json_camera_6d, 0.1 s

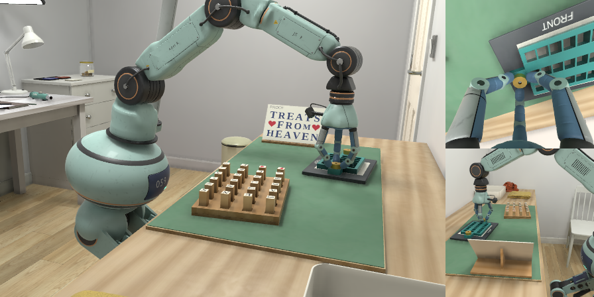R 290 33 1101, -2 97 24, 97 -4 25, 26, tips 0 -20 147, 19 11 147, -18 10 147. Base. Camera 345, 3 -97 -24
{"arm": {"position": [0.290, 0.033, 1.101], "rotation": [-0.249, -0.238, 0.939, 0.968, -0.041, 0.247], "gripper": 0.026, "thumb": [0.000, -0.020, 0.147], "index": [0.019, 0.011, 0.147], "middle": [-0.018, 0.010, 0.147]}, "base": [0.000, 0.000, 0.000]}

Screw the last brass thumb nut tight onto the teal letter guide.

{"arm": {"position": [0.290, 0.033, 1.101], "rotation": [-0.248, -0.238, 0.939, 0.968, -0.040, 0.246], "gripper": 0.007, "thumb": [0.000, -0.016, 0.145], "index": [0.013, 0.007, 0.145], "middle": [-0.013, 0.007, 0.145]}, "base": [0.000, 0.000, 0.000]}
